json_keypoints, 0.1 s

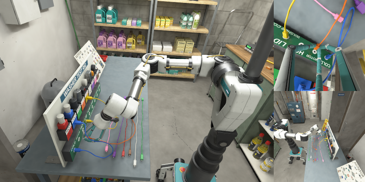R 696 144 81, 50 8 -86, -16 99 0, 5, tips 0 -19 197, 3 2 199, -4 1 200. Base. Camera 395 642 783, 10 -81 -57, -99 -16 6
{"arm": {"points": [635.0, 133.8, 184.4, 697.5, 131.4, 81.2, 693.6, 155.9, 81.3], "thumb": [0.0, -19.2, 197.1], "index": [2.6, 1.5, 199.3], "middle": [-4.0, 1.2, 199.6]}, "base": [0.0, 0.0, 0.000]}

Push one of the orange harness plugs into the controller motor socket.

{"arm": {"points": [639.2, 139.8, 182.7, 705.7, 114.9, 79.6, 694.4, 184.9, 79.9], "thumb": [0.0, 8.4, 186.6], "index": [-36.4, -21.0, 173.7], "middle": [36.5, -20.8, 174.1]}, "base": [0.0, -0.2, 0.000]}
